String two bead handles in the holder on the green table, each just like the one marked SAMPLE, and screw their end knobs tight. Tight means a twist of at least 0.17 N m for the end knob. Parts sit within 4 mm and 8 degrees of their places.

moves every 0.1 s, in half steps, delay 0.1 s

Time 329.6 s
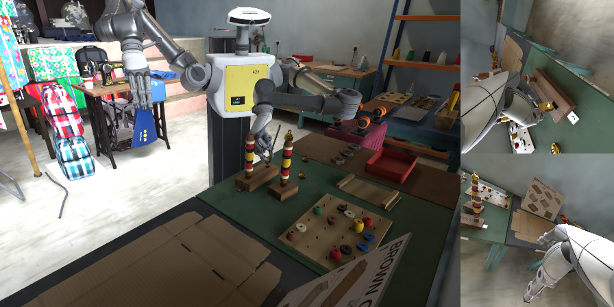C526 R436555456500600500535500406104t509490633i525612635m507613635r489613631e398483558 L536605463549583474569480569003t516463634i518436635m507452567r489454560e614570510

L503506504493496497500
L501508503495498497500
L501508503
L502506501498500499500
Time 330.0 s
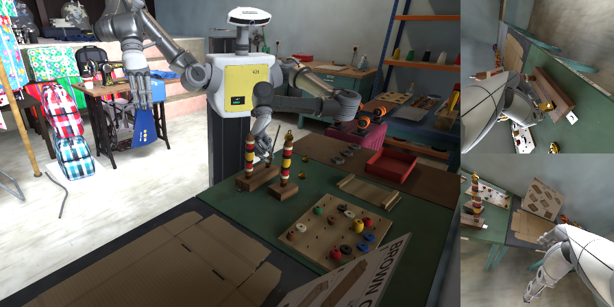C526 R436555456500600500535500406104t509490633i525612635m507613635r489613631e398483558 L537607463551581471568482571003t516463634i518436635m507452567r489454560e614571511

L504504500
L503502499498500499500
L499500502488500497500
L495500506477500493500
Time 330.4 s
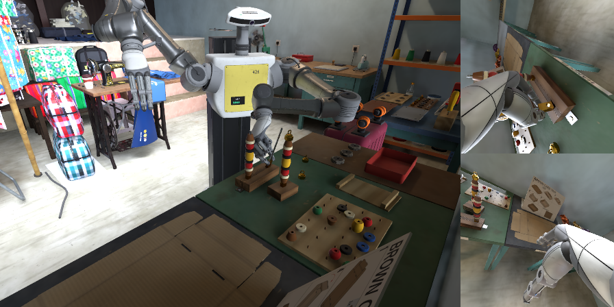C526 R436555456500600500535500406104t509490633i525612635m507613635r489613631e398483558 L537608462552580471568483572003t516463634i518436635m507452567r489454560e614572511

L494502513469500492500e495508497
L497504516464500492500
L497506516460500490500
L497508516462500491500
